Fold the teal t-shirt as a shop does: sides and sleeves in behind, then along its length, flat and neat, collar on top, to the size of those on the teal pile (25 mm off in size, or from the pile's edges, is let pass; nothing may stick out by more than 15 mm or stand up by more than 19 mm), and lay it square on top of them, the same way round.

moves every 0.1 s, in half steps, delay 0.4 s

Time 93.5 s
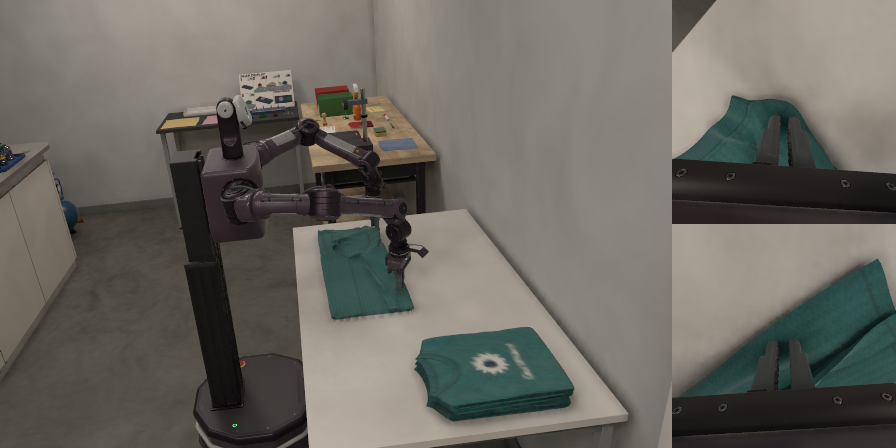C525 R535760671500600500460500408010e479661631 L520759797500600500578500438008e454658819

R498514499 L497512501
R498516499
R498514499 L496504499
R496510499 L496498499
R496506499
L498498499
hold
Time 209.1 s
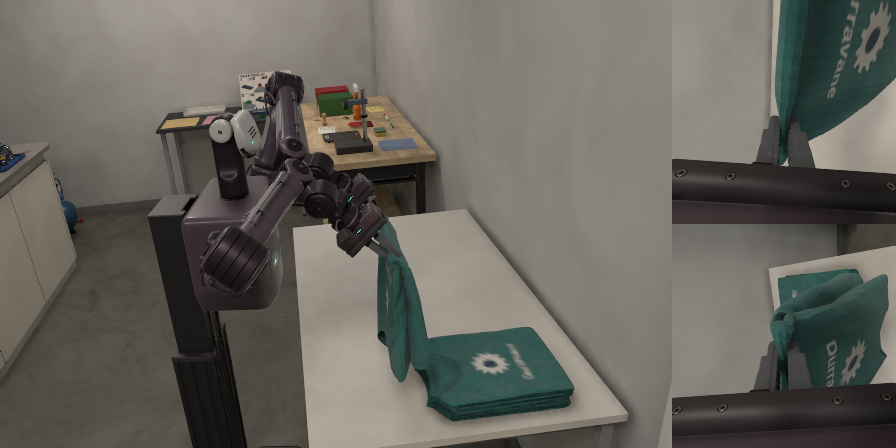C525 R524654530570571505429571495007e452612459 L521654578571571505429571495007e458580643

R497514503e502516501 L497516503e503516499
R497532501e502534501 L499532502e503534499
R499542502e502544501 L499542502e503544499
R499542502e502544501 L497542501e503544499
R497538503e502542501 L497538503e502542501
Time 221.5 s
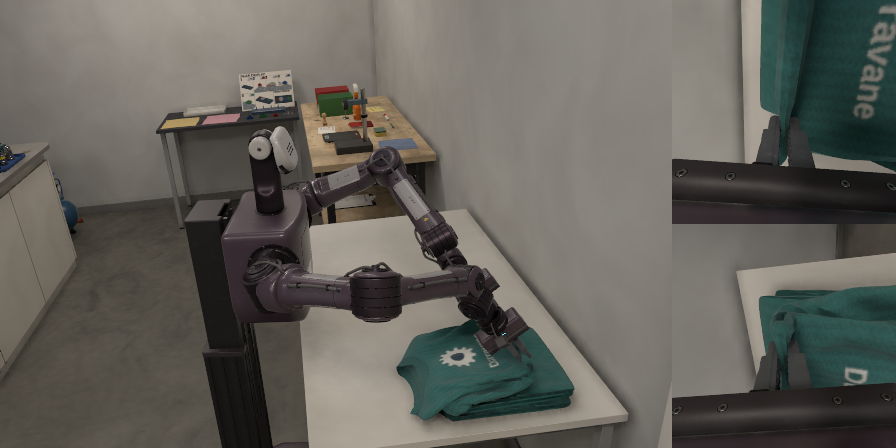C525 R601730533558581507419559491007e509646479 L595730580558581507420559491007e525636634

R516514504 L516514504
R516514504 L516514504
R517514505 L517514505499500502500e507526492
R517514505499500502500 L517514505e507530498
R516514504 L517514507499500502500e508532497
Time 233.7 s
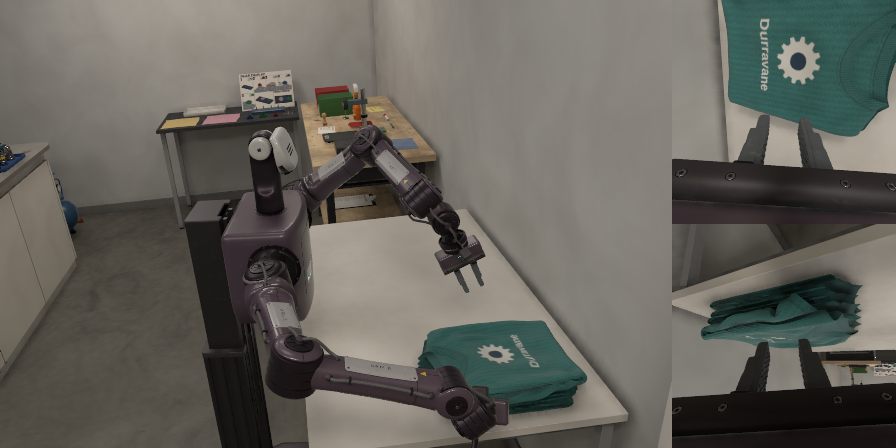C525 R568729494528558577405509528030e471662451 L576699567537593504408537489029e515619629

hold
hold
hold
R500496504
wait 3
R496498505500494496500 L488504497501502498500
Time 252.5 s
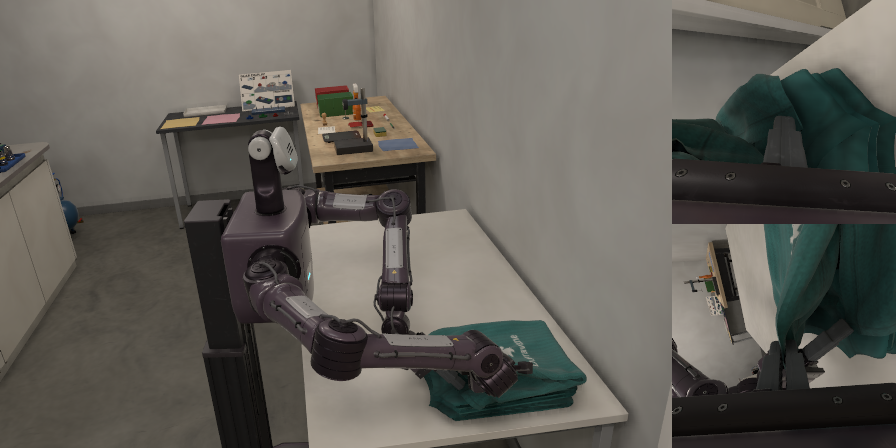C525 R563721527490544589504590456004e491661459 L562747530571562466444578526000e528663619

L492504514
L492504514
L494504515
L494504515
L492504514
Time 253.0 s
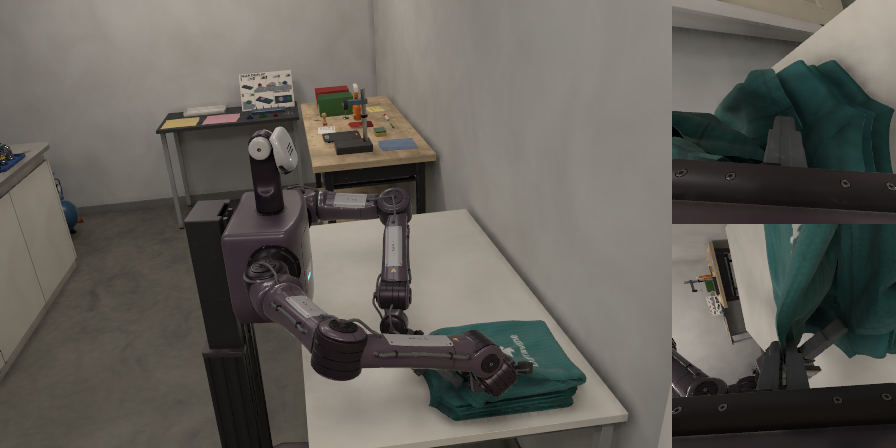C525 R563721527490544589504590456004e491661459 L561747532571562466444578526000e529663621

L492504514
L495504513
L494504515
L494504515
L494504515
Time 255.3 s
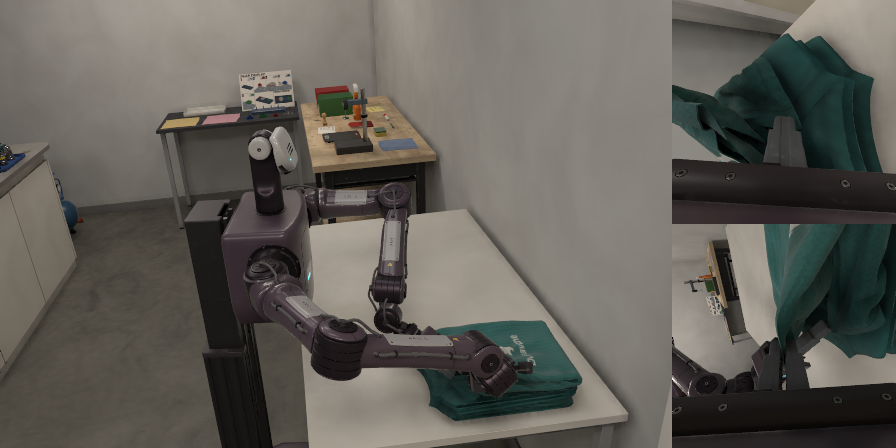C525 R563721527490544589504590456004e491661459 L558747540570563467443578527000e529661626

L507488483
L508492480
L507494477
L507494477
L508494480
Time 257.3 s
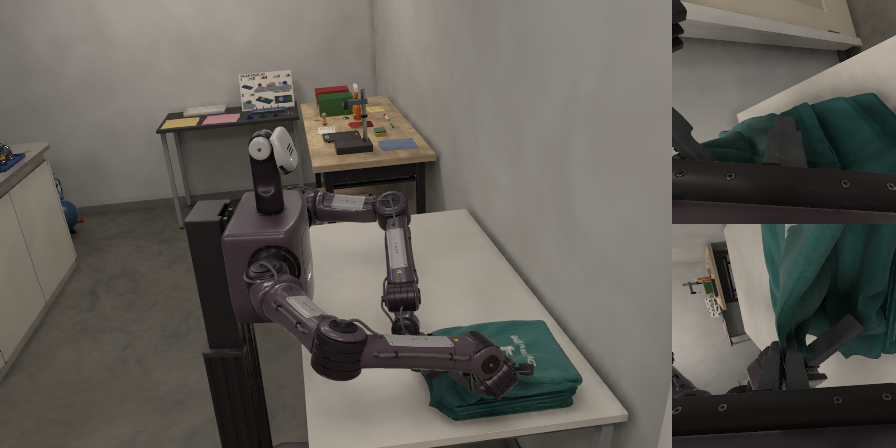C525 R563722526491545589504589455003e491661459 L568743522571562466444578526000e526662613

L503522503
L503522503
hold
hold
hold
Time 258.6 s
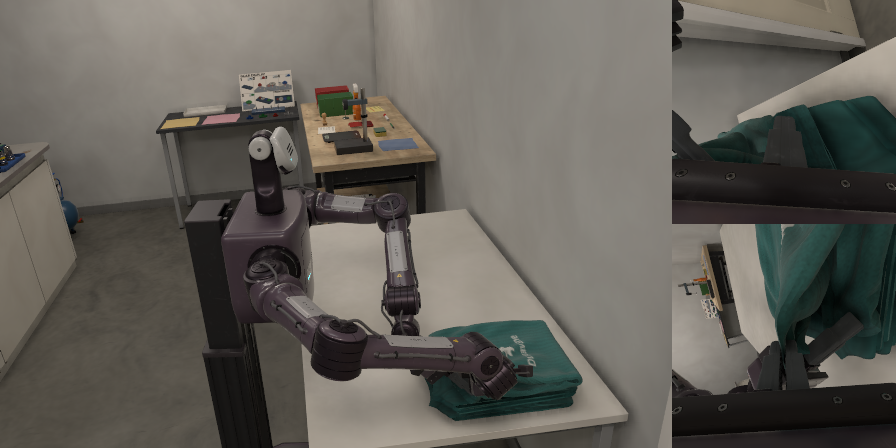C525 R563723526491547588505589454003e491661459 L568744521572561466445579526000e526663612

L502488501
R494498509 L502490501
R500496506
R505492504
R512488503
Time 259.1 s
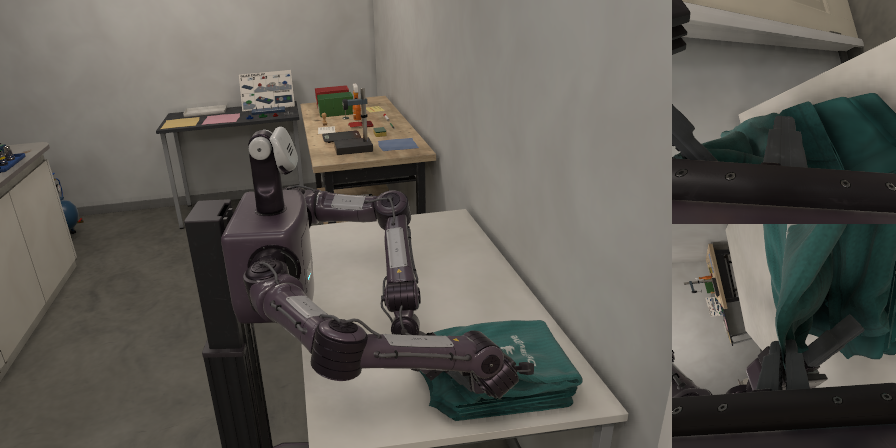C525 R563721526491544589505590456004e491661459 L568742522571562466444579526000e527662613

R518486503
R519486501
R520486499
R520488499
R517490500
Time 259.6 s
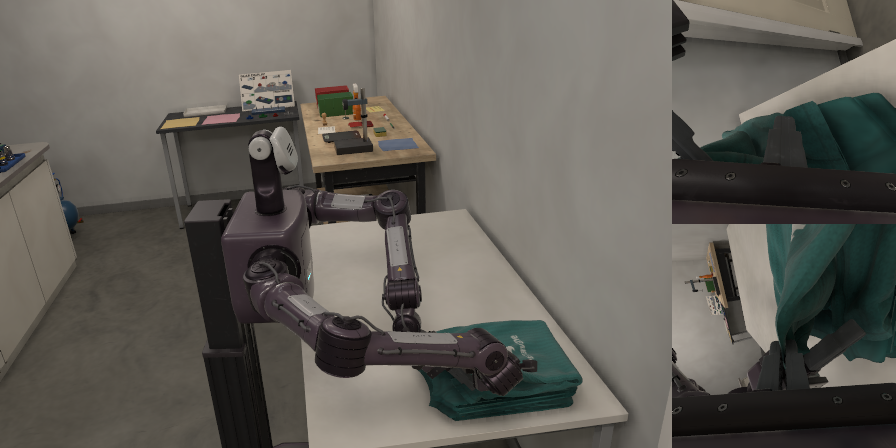C525 R566720527490544589505590456004e493660461 L568741521570563467443578527000e526661613

R513490501
R508490501
R504494501
hold
hold
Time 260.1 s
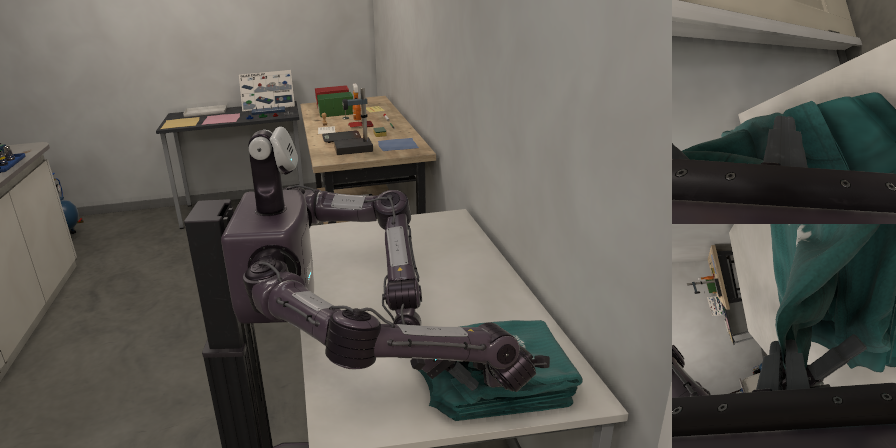C525 R571717526489544589505590456004e497658464 L568741521570563467443578527000e526661613

hold
hold
hold
L501496503
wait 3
L497502501
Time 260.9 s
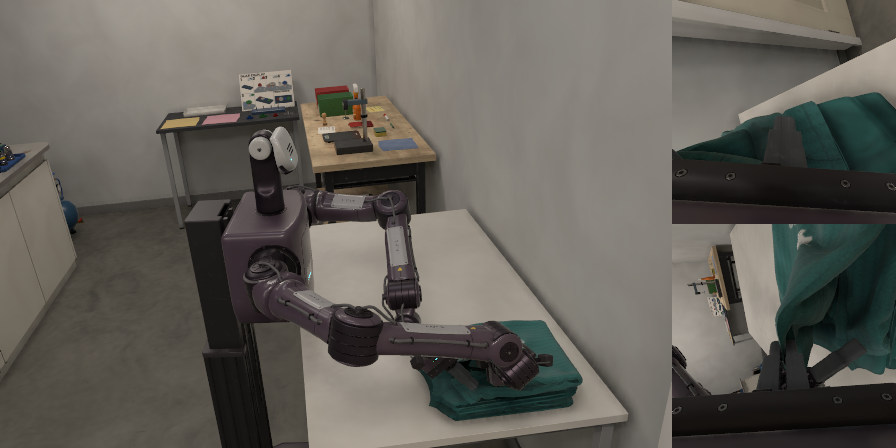C525 R573716526490544589505590456004e499658465 L568741521570563467443578527000e526661613

L499506502
L499508502
L499508502
L499508502
L499508502
L497510501
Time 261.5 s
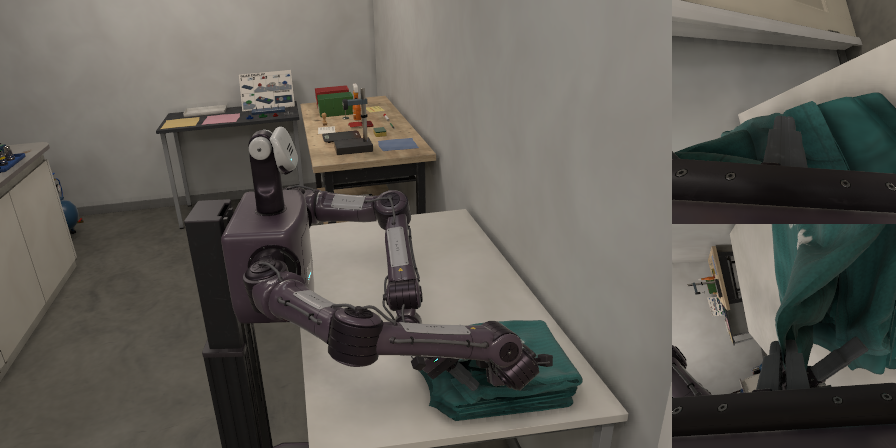C525 R572716526490544589505590456004e499658465 L569742521570563467443578527000e526661613

L497510501
L497508503
L499506504
L499506504
L497504501
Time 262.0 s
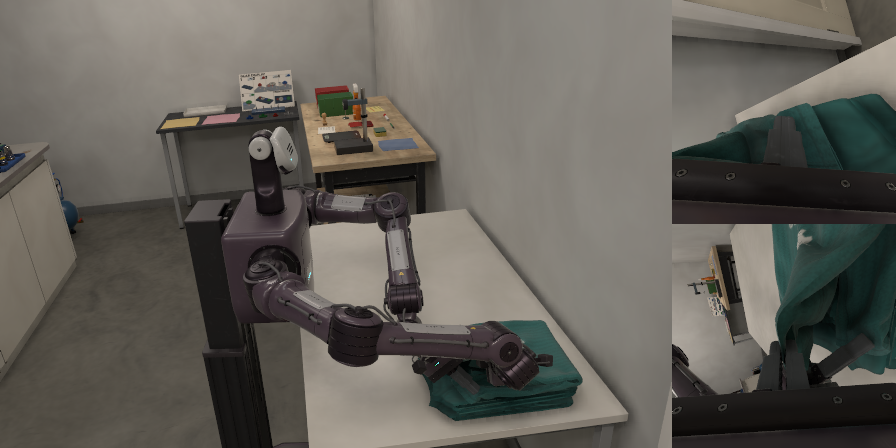C525 R573716526490544589505590456004e499658465 L569745521570563467443578527000e526663612

L497504501
hold
hold
hold
hold
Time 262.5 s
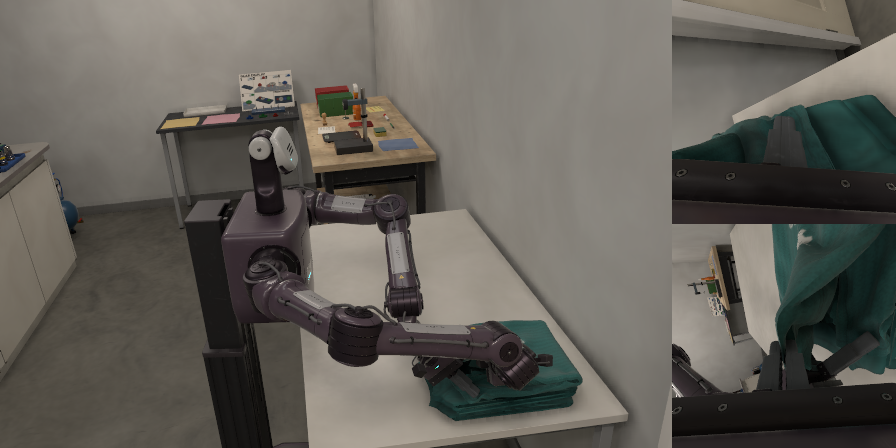C525 R573716526490544589505590456004e499658465 L569747521570563467443578527000e526664611

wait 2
L495502502
L490502503
L488502502
L487502501
L485502500
L485502500
L487502501
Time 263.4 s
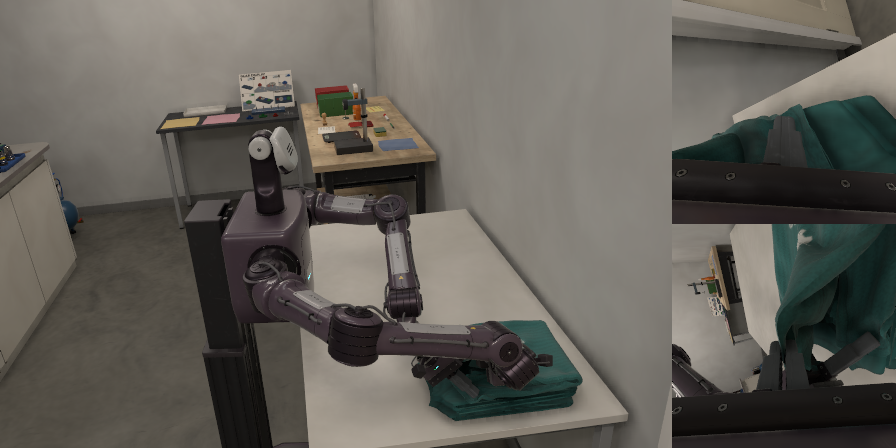C525 R573716526490544589505590456004e499658465 L569747521571562467444578527000e526664611

L487502501
L487500501
L487500501
L488502502e501512503
L488500502e499510502
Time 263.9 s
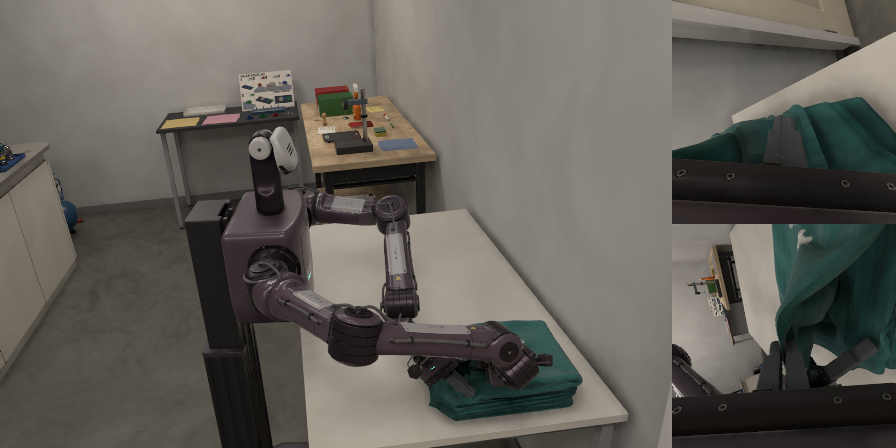C525 R572716526490544589505590456004e499658465 L566747521571562467444578527000e526664611

L488500502
L487500501
L487500501
L489500500
L489500500
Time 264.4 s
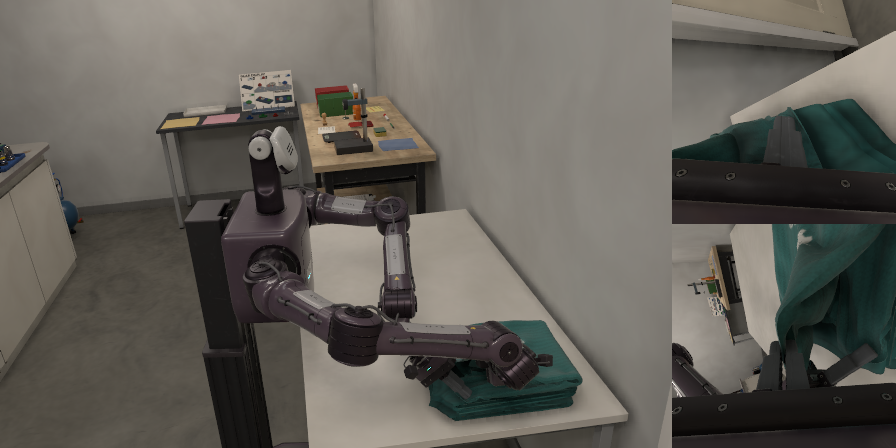C525 R573716526490544589505590456004e499658465 L564747521571563467443578527000e526665611

L488498502
hold
hold
hold
hold
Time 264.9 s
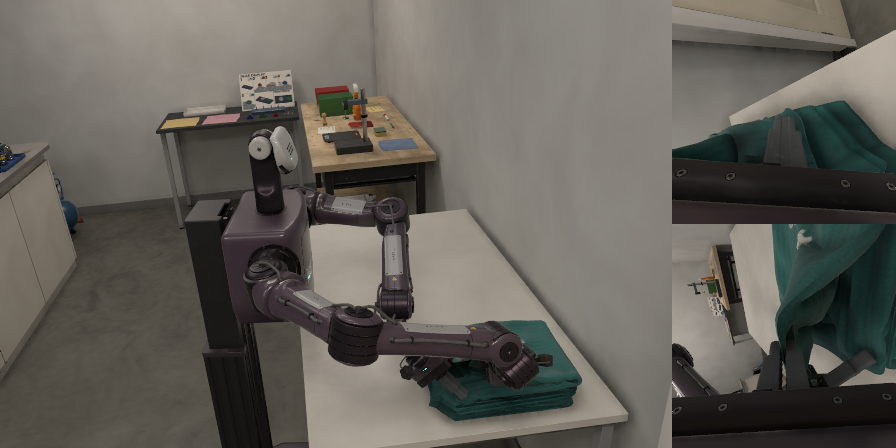C525 R573716526490544589505590456004e499658465 L562747521571563467443578527000e526666611

hold
L495492502
L492484503
L491480505
L489482506
L483484506
L476488507
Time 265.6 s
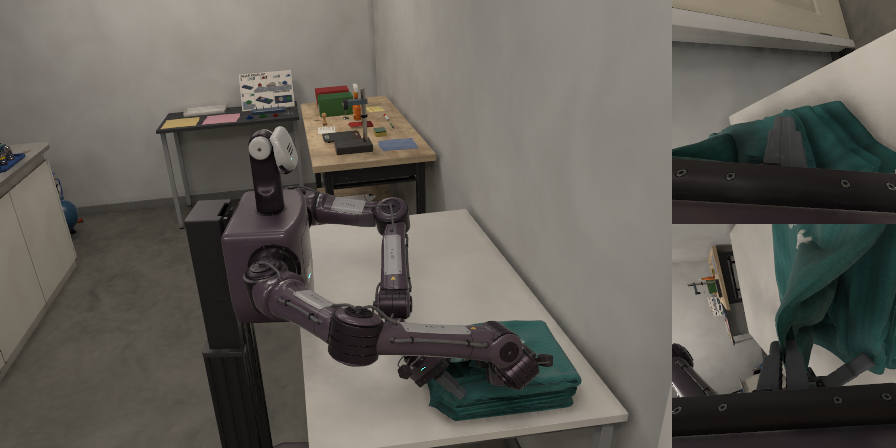C525 R573716526490544589505590456004e499658465 L561746521570563467443578527000e526666611

L473490509
L471492508
L470494510
L472494510
L472494510
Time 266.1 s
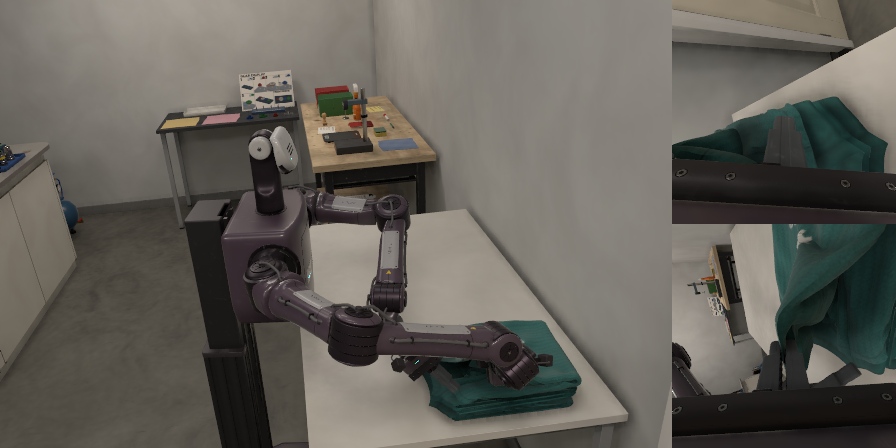C525 R573716526490544589505590456004e499658465 L556743522570563467443578527000e526664612

L473494513
L473494515499502497500
L474494516498504495500
L478494517498504495500
L477494519498504495500
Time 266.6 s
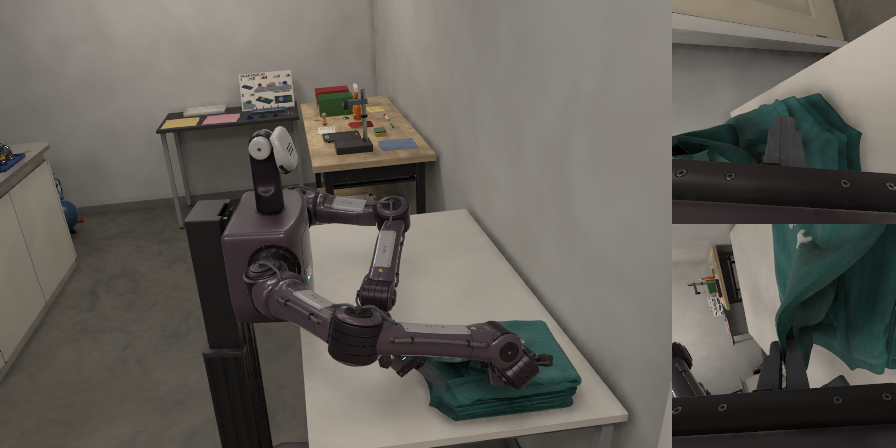C525 R573716526490544589505590456004e499658465 L549741525570563467443578527000e526665613

L476494518498504495500
L478494517498504495500
L481496516498504495500
L482496512498504495500
L485496511
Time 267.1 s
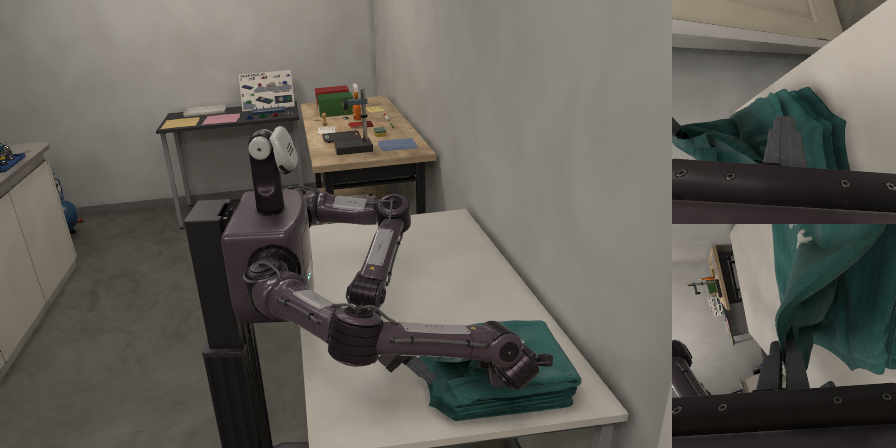C525 R573716526490544589505590456004e499658465 L543740529571559463447580528000e527665615

L487496510
L491498505498500499500
hold
hold
hold
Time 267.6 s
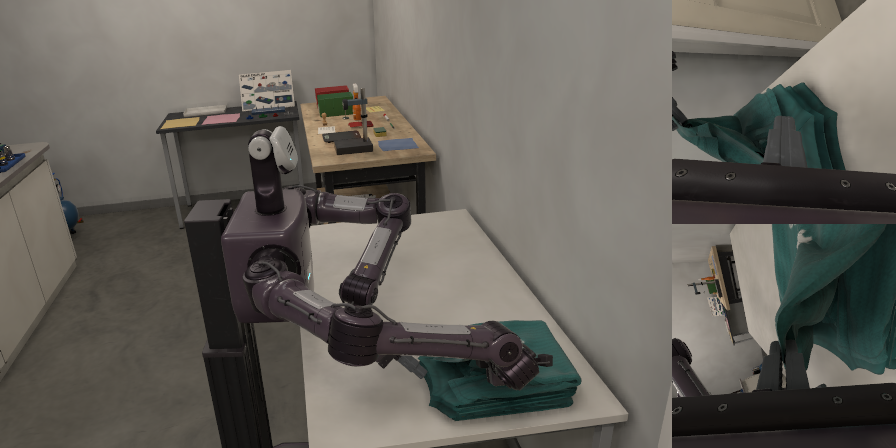C525 R573716526490544589505590456004e499658465 L539739532572556460451583528000e528665617

R497498503
R494500504
R490504504
R488504504498500499500
R488504502
R488504504
R488506504
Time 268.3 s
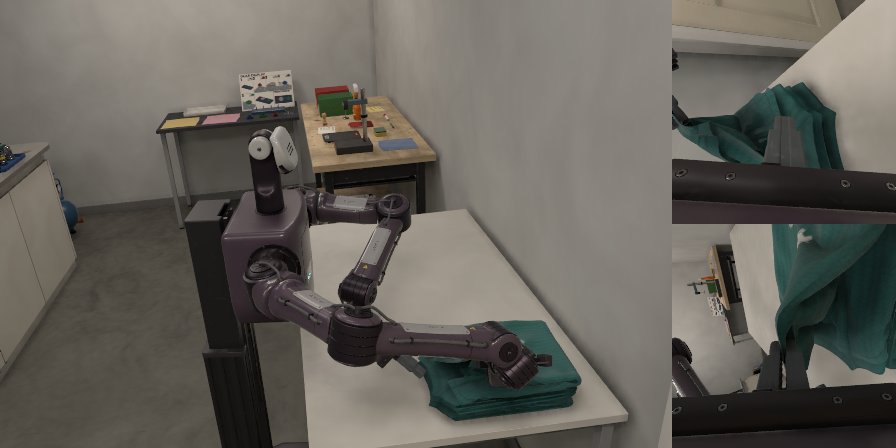C525 R572716526490544589505590456004e498658465 L538739532572556459451583527000e528666617

R490506504498500499500
R490506504
R488504504
R488504504
R488506504497500501500
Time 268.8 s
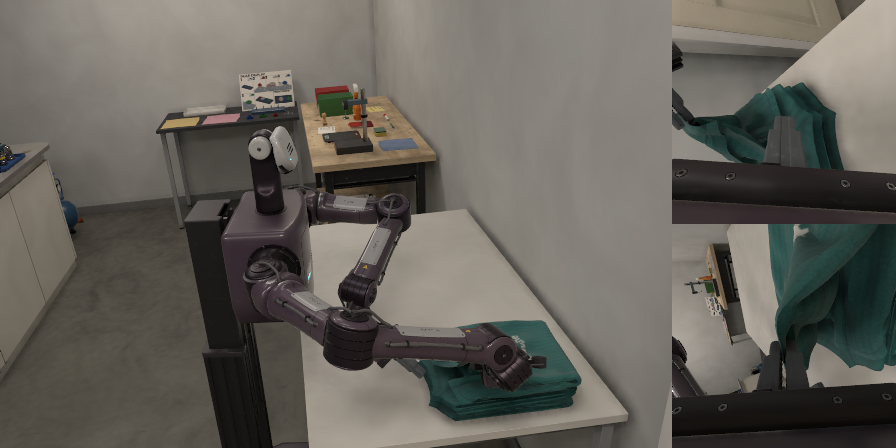C525 R569718527490545589505589455004e497659463 L538739532572556459451583527000e528666617

R488506504
R490504504
R490504504
R488506502
R488506502498500499500
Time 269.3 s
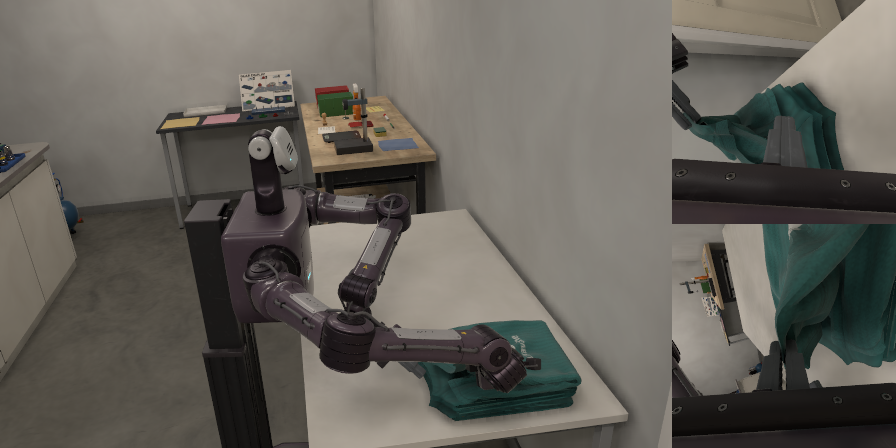C525 R567720527490547588505588454004e495659462 L538739532572556459451583527000e528666617

R490506503
R491506501498500499500
R491508501498500499500
R494508500498500499500
R494510500498500499500
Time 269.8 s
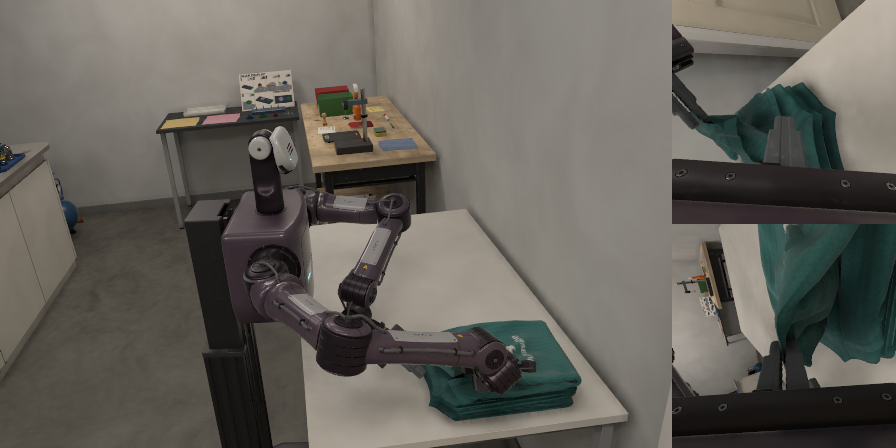C525 R565722527490548587505588453004e493660461 L538739532572556459451583527000e528666617

R494508500498500499500
R492508499498500499500
R491508501498500499500
R491508501498500499500
R494508500498500499500
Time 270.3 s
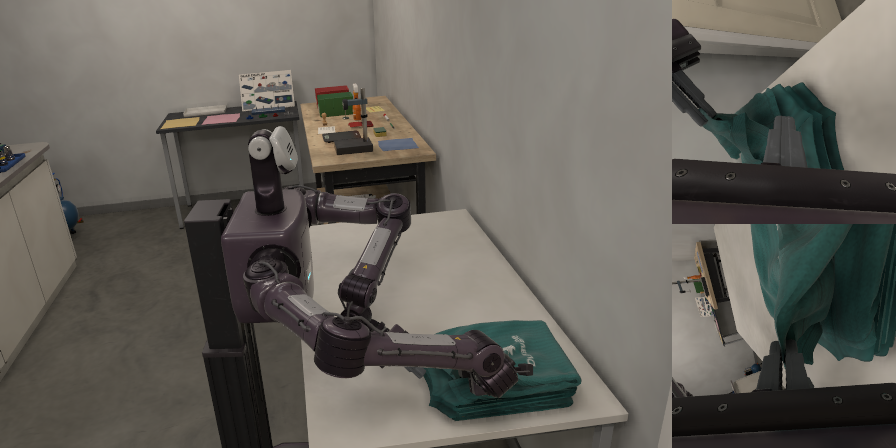C525 R563725527490549587505587451004e493660460 L538739532572556459451583527000e528666617

R494508500
R494508500498500499500
R492508499
R492508499497500501500
R491508501497500501500
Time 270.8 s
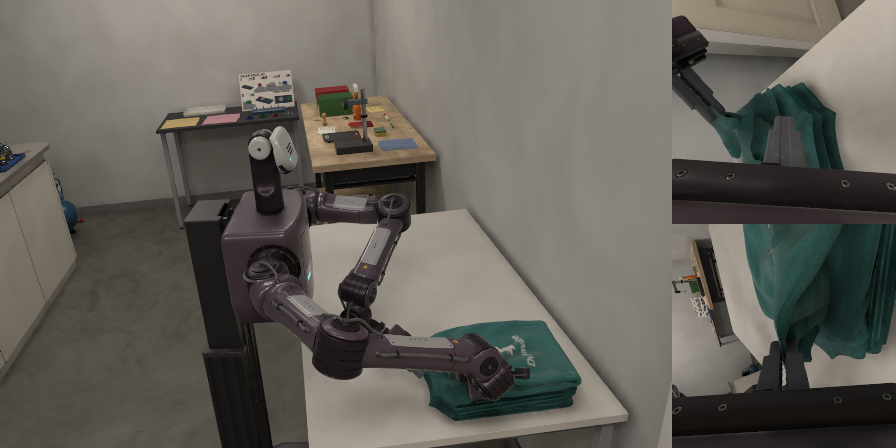C525 R562728526490551586506586450004e492661460 L538739532572556459451583527000e528666617

R493508502498500499500
R494508500498500499500
R494508500498500499500
R494506500498500499500
hold
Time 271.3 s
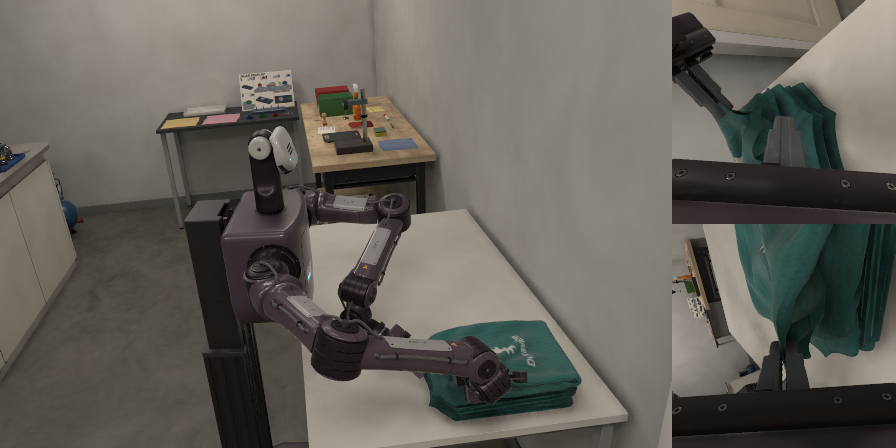C525 R560731526490552585506585448004e491661460 L538739532572556459451583527000e528666617

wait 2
R497500503
R496502500498500499500
R494506500
R494506498498500499500
R493508497
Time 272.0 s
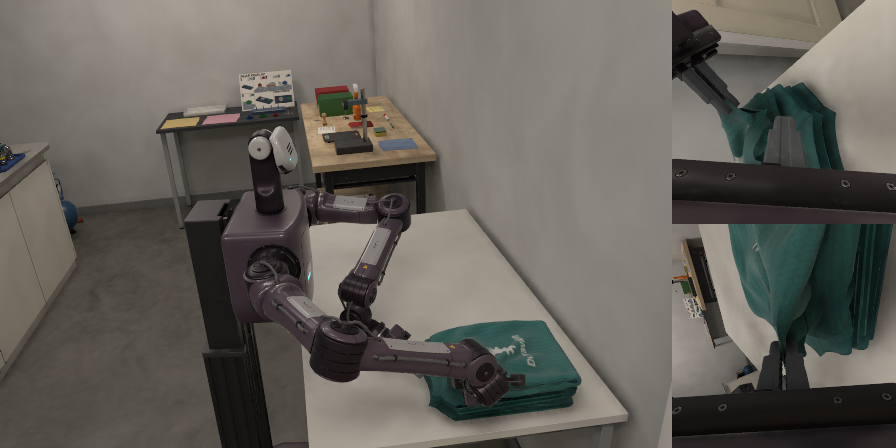C525 R559733525490553584506585447004e491661459 L538739532572556459451583527000e528666617

R494508498497500501500
R494508498496500500500
R494508498
R493508497498500499500
R493508495498500499500
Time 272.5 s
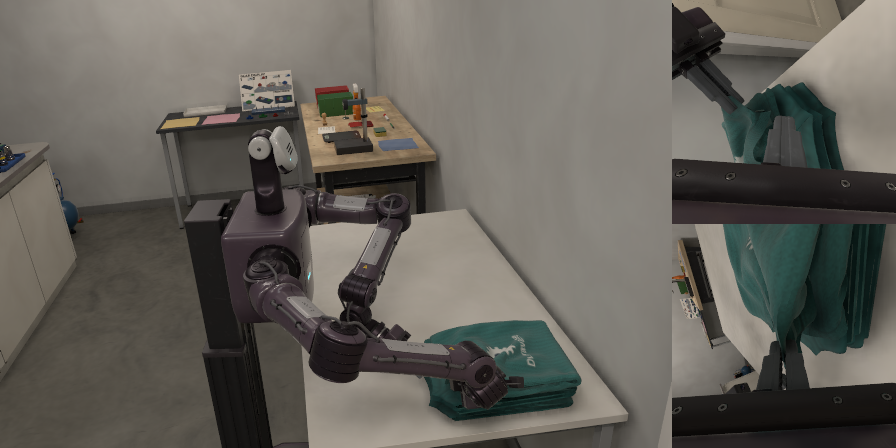C525 R559734524490554583506584446004e490662459 L538739532572556459451583527000e528666617

R493508495496500499500
R493508497
R494508498498500499500
R494510498497500501500
R494510498496500500500
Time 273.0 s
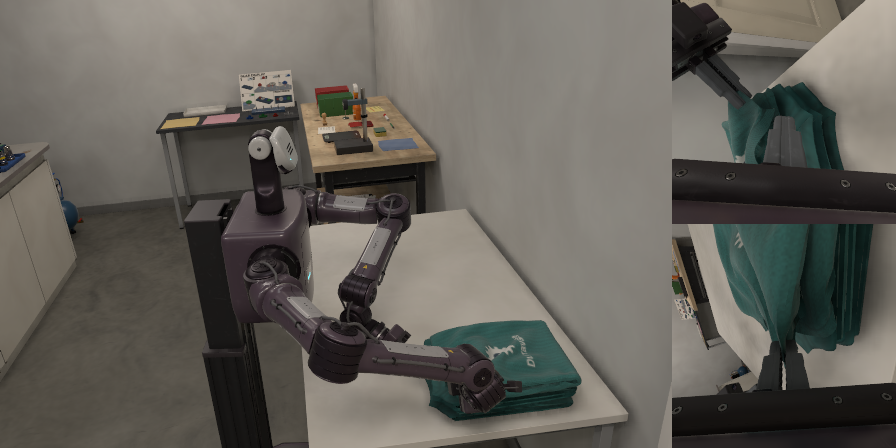C525 R557737523490556582506583444004e490662459 L538739532572556459451583527000e528666617

R494508498496500499500
R494506498496500499500
R494508498
R494510498496500499500
R494510498496500500500
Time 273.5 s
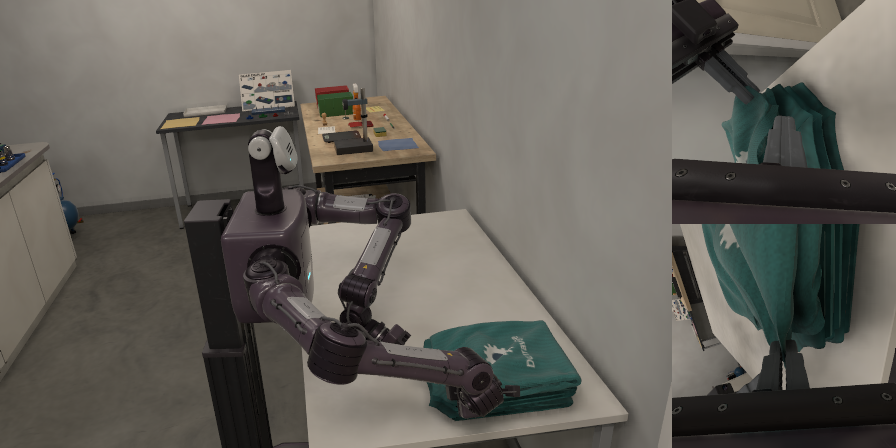C525 R556740522490559580506581442004e490662459 L538739532572556459451583527000e528666617

R496506499496500500500
R496504500
R496502500
hold
R497500501
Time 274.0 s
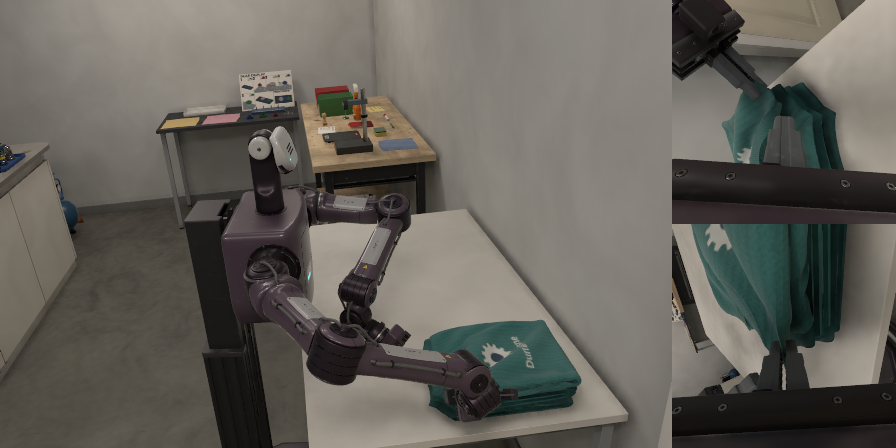C525 R555743520491561579507579439004e490662459 L538739532572556459451583527000e528666617

hold
hold
R497498501498500499510
R497496501500500500505
R497496501500500500511
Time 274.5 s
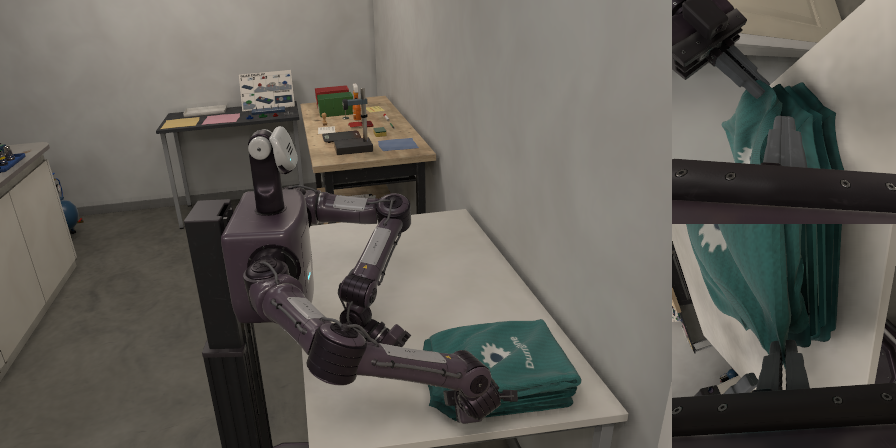C525 R555744520491562578507579439004e490662459 L538739532572556459451583527000e528666617

R497496503
R499496504500500500508
R499494502
hold
hold
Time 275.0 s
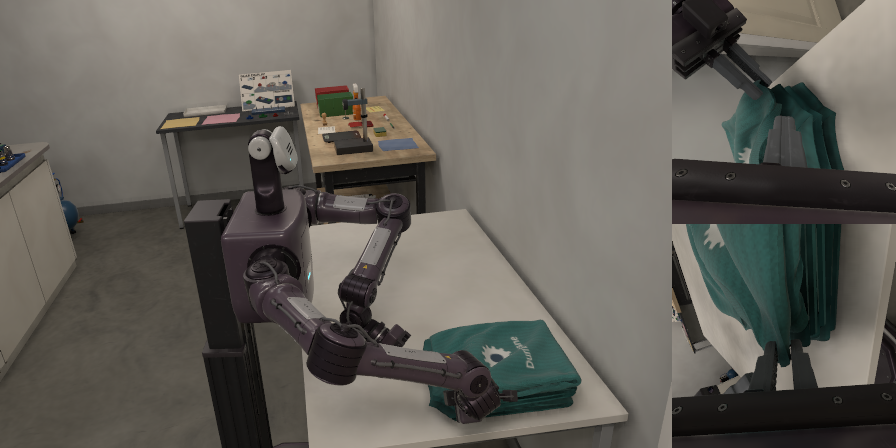C525 R555744520491562578507579439014e490662459 L538739532572556459451583527000e528666617

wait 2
R499498497
R499498491
R500498485
R500498483
R501500481
